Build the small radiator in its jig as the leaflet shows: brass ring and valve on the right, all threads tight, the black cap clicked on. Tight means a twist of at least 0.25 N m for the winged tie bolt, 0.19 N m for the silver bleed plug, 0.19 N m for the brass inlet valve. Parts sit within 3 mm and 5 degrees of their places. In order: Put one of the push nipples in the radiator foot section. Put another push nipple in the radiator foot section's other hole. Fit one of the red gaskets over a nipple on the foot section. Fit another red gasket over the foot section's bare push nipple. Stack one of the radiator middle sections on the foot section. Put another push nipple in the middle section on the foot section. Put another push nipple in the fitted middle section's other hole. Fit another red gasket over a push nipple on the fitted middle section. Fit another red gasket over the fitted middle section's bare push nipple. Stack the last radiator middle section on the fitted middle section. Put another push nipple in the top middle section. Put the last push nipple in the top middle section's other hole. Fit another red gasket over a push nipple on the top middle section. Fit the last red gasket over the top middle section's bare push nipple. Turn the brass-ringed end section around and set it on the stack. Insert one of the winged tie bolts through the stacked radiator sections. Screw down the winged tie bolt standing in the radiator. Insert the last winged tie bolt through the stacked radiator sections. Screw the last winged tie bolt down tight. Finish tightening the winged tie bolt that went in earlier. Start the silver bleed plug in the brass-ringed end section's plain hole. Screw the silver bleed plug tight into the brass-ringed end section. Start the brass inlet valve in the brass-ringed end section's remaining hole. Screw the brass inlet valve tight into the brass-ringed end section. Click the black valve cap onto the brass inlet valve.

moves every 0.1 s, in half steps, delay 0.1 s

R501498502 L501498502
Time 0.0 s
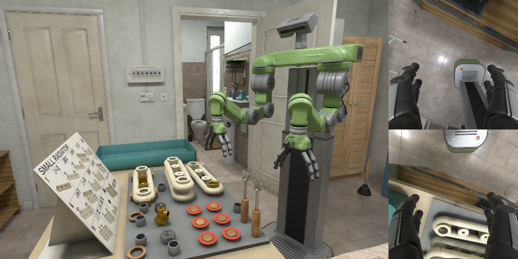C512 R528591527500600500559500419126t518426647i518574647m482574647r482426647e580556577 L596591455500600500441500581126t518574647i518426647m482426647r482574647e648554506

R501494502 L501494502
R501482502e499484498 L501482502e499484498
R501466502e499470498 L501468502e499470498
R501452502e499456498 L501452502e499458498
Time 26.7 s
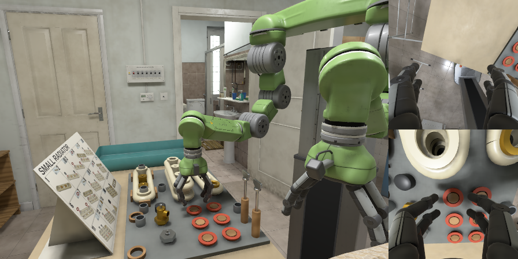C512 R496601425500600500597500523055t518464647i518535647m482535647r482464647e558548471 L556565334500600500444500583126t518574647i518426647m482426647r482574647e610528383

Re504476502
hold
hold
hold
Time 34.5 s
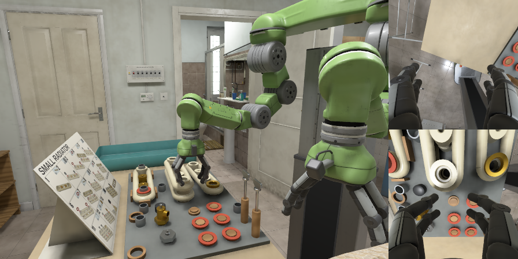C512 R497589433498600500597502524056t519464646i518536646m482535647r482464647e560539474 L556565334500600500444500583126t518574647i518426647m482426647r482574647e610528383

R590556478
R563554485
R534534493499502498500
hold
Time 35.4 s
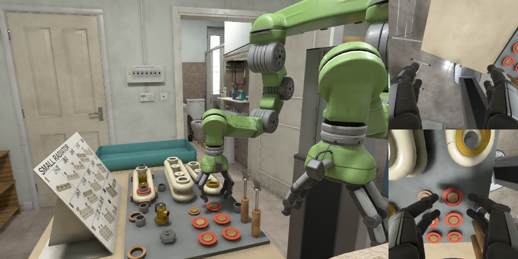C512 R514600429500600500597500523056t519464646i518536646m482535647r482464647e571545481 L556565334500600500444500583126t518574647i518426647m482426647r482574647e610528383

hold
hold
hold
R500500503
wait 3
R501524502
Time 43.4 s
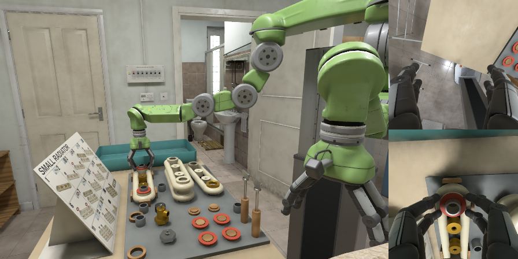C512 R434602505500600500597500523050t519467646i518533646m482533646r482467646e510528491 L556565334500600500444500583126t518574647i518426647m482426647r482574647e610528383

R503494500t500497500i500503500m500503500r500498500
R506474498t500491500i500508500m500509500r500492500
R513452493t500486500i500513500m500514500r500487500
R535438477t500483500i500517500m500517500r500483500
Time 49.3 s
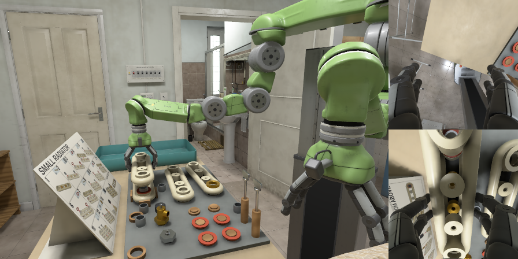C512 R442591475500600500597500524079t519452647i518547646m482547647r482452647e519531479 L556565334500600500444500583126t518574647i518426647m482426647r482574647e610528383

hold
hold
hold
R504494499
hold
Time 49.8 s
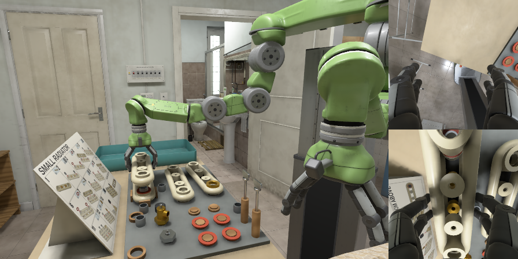C512 R442591475500600500597500524079t519452647i518547646m482547647r482452647e519531479 L556565334500600500444500583126t518574647i518426647m482426647r482574647e610528383

hold
R503492498
hold
R504496499
R506508501
R504520502
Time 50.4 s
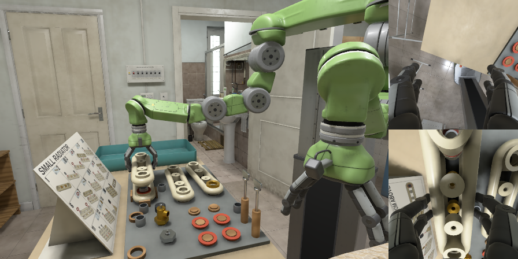C512 R442591475500600500597500524079t519452647i518547646m482547647r482452647e519531479 L556565334500600500444500583126t518574647i518426647m482426647r482574647e610528383

R503524500
R503520500
hold
hold
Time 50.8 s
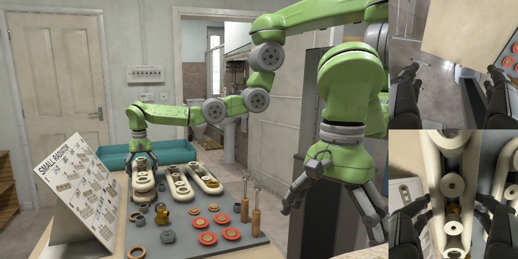C512 R442597476500600500597500524079t519452647i518547646m482547647r482452647e519533479 L556565334500600500444500583126t518574647i518426647m482426647r482574647e610528383

R504494499
hold
R504498499t500517499i500471496m500472496r500530496
Rt500506500i500490500m500490500r500511500
Rt500499500i500501500m500501500r500499500
Rt500499500i500501500m500501500r500499500
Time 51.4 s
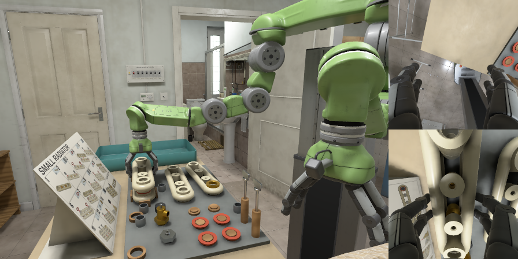C512 R442597476500600500597500524080t519451647i518547647m482547647r482451647e520533479 L556565334500600500444500583126t518574647i518426647m482426647r482574647e610528383

R502500499t500499500i500502500m500502500r500499500
Rt500498500i500502500m500502500r500499500
Rt500495500i500506500m500505500r500495500
Rt500494500i500507500m500507500r500494500
Ri500505500m500505500
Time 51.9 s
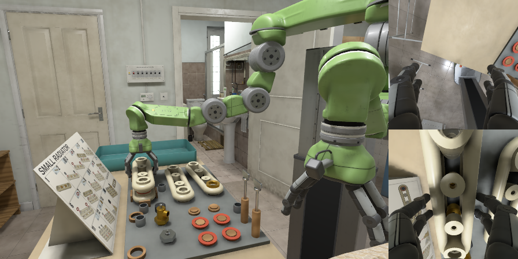C512 R442597475500600500597500524090t519447647i518553647m482552647r482447647e519533479 L556565334500600500444500583126t518574647i518426647m482426647r482574647e610528383

hold
hold
hold
hold
R503482500
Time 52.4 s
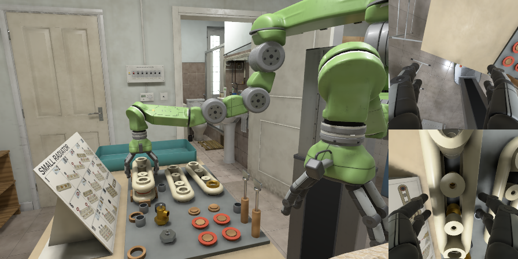C512 R442597475500600500597500524096t519444647i518556647m482556647r482444647e519533479 L556565334500600500444500583126t518574647i518426647m482426647r482574647e610528383

R504466499t500504500i500497500m500498500r500502500
R503456500t500510500i500492500m500493500r500508500
R504454495t500513500i500488500m500489500r500512500
R506456481500502500500t500509500i500488500m500489500r500512500
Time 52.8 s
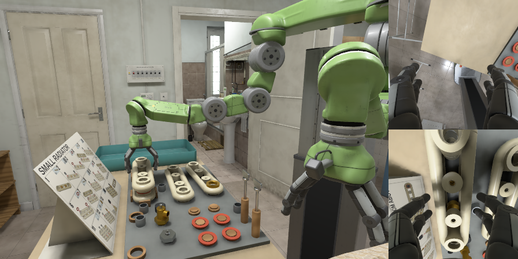C512 R442591475500600500597500524085t519451647i518551647m482552647r482449647e520532479 L556565334500600500444500583126t518574647i518426647m482426647r482574647e610528383

R512462462i500488500m500489500r500512500
R515472442t500502500i500488500m500488500r500512500
R518478428499502498500t500504500i500488500m500488500r500512500
R520484422t500506500i500488500m500488500r500512500
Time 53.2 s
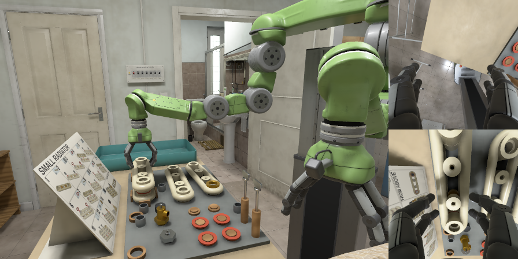C512 R444583464500600500597500523061t519458647i518535647m482536647r482465647e521529474 L556565334500600500444500583126t518574647i518426647m482426647r482574647e610528383

R521490419500502500500t500510500i500488500m500488500r500512500
R519496420500502500500t500512500i500495500m500494500r500505500
R520502422t500512500i500495500m500494500r500505500
R520508422499502498500t500503499i500494499m500493499r500506499
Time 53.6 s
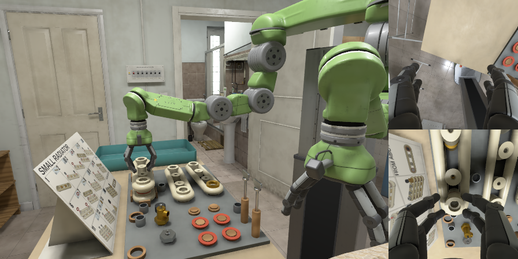C512 R448582448500600500598500522038t519472647i518525647m482526647r482475647e522530468 L556565334500600500444500583126t518574647i518426647m482426647r482574647e610528383

R519514423t500509497i500482495m500482495r500518495
R518518426498504501500t500503499i500498499m500497499r500502499
R519528430t500510498i500492497m500492497r500508497
R515540442t500500501i500509502m500509502r500491502
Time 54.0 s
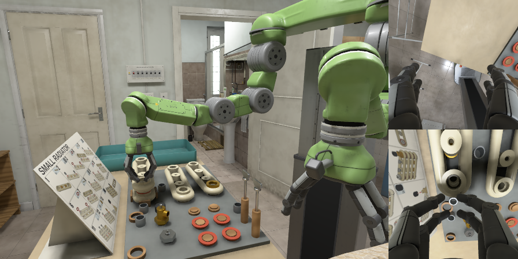C512 R451586434500600500598500520022t519477645i518515644m482516645r482484644e523531463 L556565334500600500444500583126t518574647i518426647m482426647r482574647e610528383

R511546457i500507502r500493502
R508544480
R502536496498502501500m500503501
R502522503
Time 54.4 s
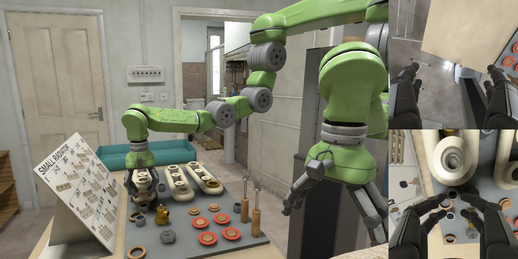C512 R453595426500600500598500520028t519478646i518522646m482522646r482478646e523534459 L556565334500600500444500583126t518574647i518426647m482426647r482574647e610528383

hold
hold
hold
hold
hold
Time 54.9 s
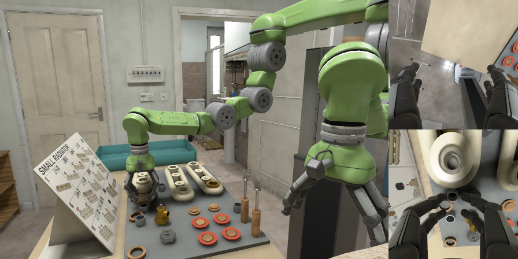C512 R453597426500600500598500519029t519478646i518522646m482523647r482478646e523536459 L556565334500600500444500583126t518574647i518426647m482426647r482574647e610528383

R500500503
hold
hold
hold
R500498497500518500500t500493500i500507500m500506500r500493500
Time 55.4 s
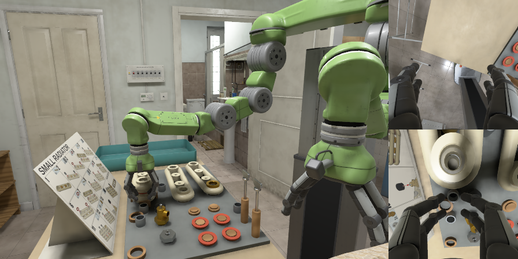C512 R452597427500600500598500519029t519478646i518522646m482523647r482478646e523536459 L556565334500600500444500583126t518574647i518426647m482426647r482574647e610528383

R497498492500538500500i500508500m500507500r500492500
R495498489502556499500r500494500
R493498487502564499500
R495498489501558502500
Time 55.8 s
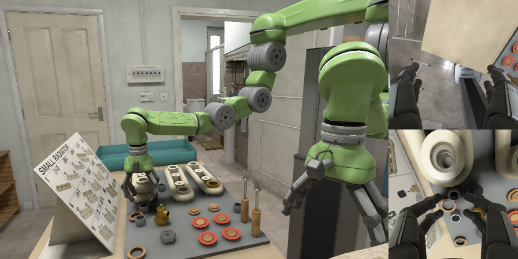C512 R452597425501600500599499489043t519471646i518530646m482529647r482471646e521535457 L556565334500600500444500583126t518574647i518426647m482426647r482574647e610528383

R496498491500546503500
R498498494498526501500
hold
hold
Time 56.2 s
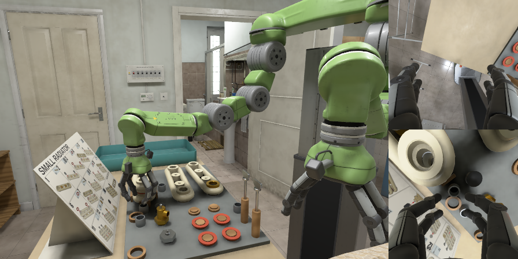C512 R450597423500600500593500463044t519471646i518530646m482530647r482470646e520536456 L556565334500600500444500583126t518574647i518426647m482426647r482574647e610528384

R504498502500500500500
hold
R503498500500496500500t500502500i500498500m500497500r500502500
R503498505500482500500t500504500i500496500m500495500r500505500
R507498510500464500500m500495500
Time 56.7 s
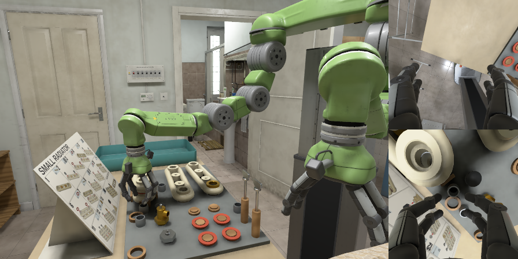C512 R451597423500600500593500465042t519472646i518529646m482529647r482471646e520536457 L556565334500600500444500583126t518574647i518426647m482426647r482574647e610528383

R510498515500446500500t500504500i500496500m500495500r500505500
R510498515501436502500i500496500m500497500
R510498515501440502500t500505499i500492498m500492498r500508498
R508500511500454500500t500501500i500499500m500499500r500501500
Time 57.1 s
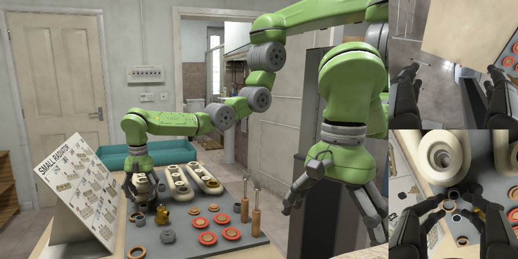C512 R452597426500600500600500507030t519477646i518523646m482522646r482478646e523536458 L556565334500600500444500583126t518574647i518426647m482426647r482574647e610528383

R506500508500474500500t500503500i500495499m500494499r500505499
Rt500499501i500502501m500503501r500497501
hold
hold
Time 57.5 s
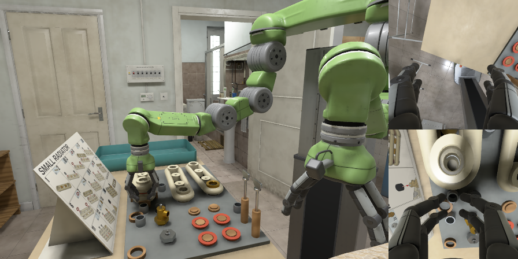C512 R453598427500600500598500519028t519478646i518522646m482521646r482479646e523536459 L556565334500600500444500583126t518574647i518426647m482426647r482574647e610528383

R505496494499488498500t500494500i500506500m500507500r500494500
R508496487499476498500t500492500i500507500m500508500r500492500
R510498483500472500500
R511500485500474500500
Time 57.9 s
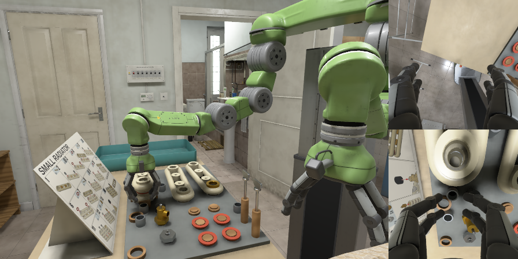C512 R454597425500600500595500532042t519471647i518528646m482529647r482471646e523535458 L556565334500600500444500583126t518574647i518426647m482426647r482574647e610528383

R509500491500482500500
hold
hold
hold
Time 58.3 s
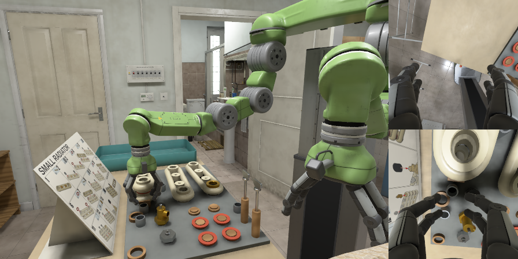C512 R455598423500600500592500539044t519470647i518530646m482530647r482470646e524535457 L556565334500600500444500583126t518574647i518426647m482426647r482574647e610528383

R497498512498518501500t500505500i500496500m500495500r500505500
R491498521498532501500
R491498519500526500500t500505500i500496500m500495500
Rt500504500i500496500m500496500r500504500
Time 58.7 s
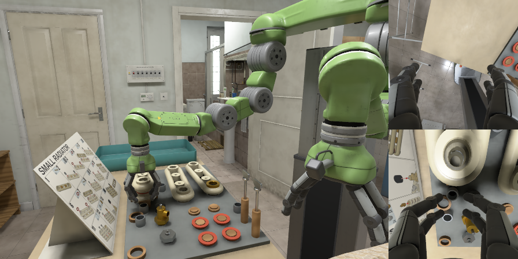C512 R453598426500600500597500526037t519474647i518526646m482526646r482474646e524536459 L556565334500600500444500583126t518574647i518426647m482426647r482574647e610528383

R501498502500502500500t500506498i500492498m500492498r500508498
Rt500501500i500499500m500498500r500501500
Rt500504499i500496499m500495499r500505499
Rt500498501i500502501m500502501r500498501
hold
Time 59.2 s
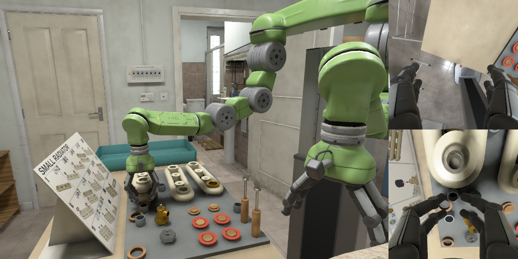C512 R453597426500600500597500524026t519479646i518521645m482520646r482479646e523536459 L556565334500600500444500583126t518574647i518426647m482426647r482574647e610528383

Ri500502501m500503501
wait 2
R502526503500506500500
R503550505500510500500
R503554505500508500500
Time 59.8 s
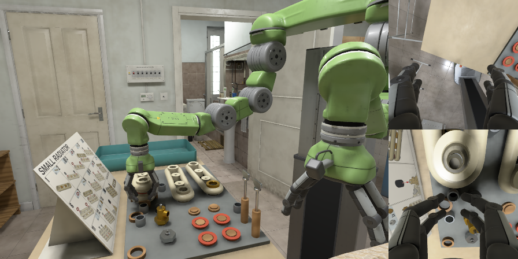C512 R453599426500600500597500523030t519477646i518523646m482523647r482477646e523536459 L556565334500600500444500583126t518574647i518426647m482426647r482574647e610528383

R501536502t500502500i500498500m500497500r500502500
R503520500t500508500i500492500m500491500r500508500
R503506500t500512500i500489500m500489500r500511500
Rt500502500i500497500m500496499r500503500
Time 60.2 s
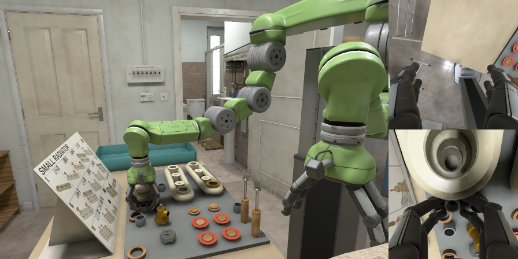C512 R453608427500600500598500519021t519482647i518519646m482518647r482481646e523539459 L556565334500600500444500583126t518574647i518426647m482426647r482574647e610528383

Rt500505498i500492497m500491497r500508497
Rt500506498i500491497m500490497r500509497
Ri500492498m500492498r500508498
Rm500496499r500505499
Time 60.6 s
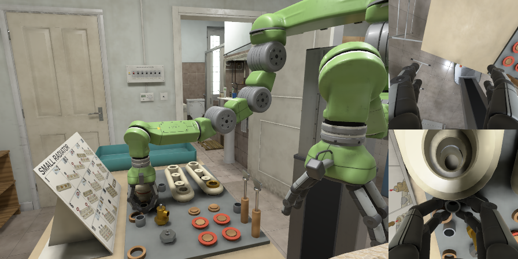C512 R453608427500600500598500519010t519487646i518513645m482510645r482488645e523539459 L556565334500600500444500583126t518574647i518426647m482426647r482574647e610528383

hold
R503494500i500494498m500495498
R503474500r500505498
R503446500t499505498i500493497m500494498r500506498
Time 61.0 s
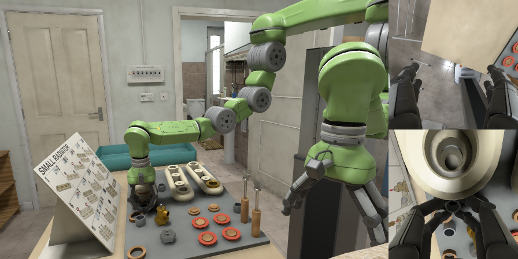C512 R453607427500600500598500519008t519488646i518512646m482510645r482489645e523539459 L556565334500600500444500583126t518574647i518426647m482426647r482574647e610528383

R501414502i500492497r500507498
R501390504m500493498
R499382516t500506498i500492497m500493497r500507497
R496394532
